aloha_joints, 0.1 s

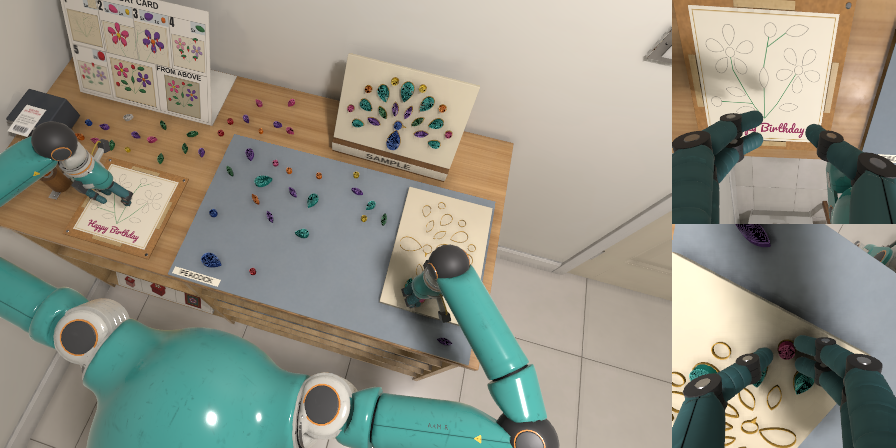R joints 124 114 -80 127 108 -91 -80, 393 -373 844, 0 0 -100, -51 86 0, 20, tips 0 -19 146, 12 18 146, -12 18 146. L joints 146 114 -89 121 -68 103 -51, 393 384 912, 1 0 -100, 0 -100 0, 40, tips 0 29 145, 12 -28 147, -12 -28 147. Torso joints 279. Base. Camera 102 -242 1812, 39 11 -92, 29 -96 1
[2.540, 1.989, -1.546, 2.105, -1.187, 1.795, -0.892, 0.32, 0.000, 0.029, 0.145, 0.012, -0.028, 0.147, -0.012, -0.028, 0.147, 2.172, 1.998, -1.392, 2.208, 1.884, -1.582, -1.404, 0.16, 0.000, -0.019, 0.146, 0.012, 0.018, 0.146, -0.012, 0.018, 0.146, 0.279, 0.000, 0.000, 0.000]

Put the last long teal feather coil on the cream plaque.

[2.540, 1.989, -1.546, 2.105, -1.187, 1.795, -0.892, 0.32, 0.000, 0.030, 0.146, 0.012, -0.028, 0.147, -0.012, -0.028, 0.147, 2.184, 1.996, -1.374, 2.198, 1.901, -1.609, -1.404, 0.30, 0.000, -0.028, 0.146, 0.012, 0.026, 0.146, -0.012, 0.027, 0.146, 0.279, 0.000, 0.000, 0.000]
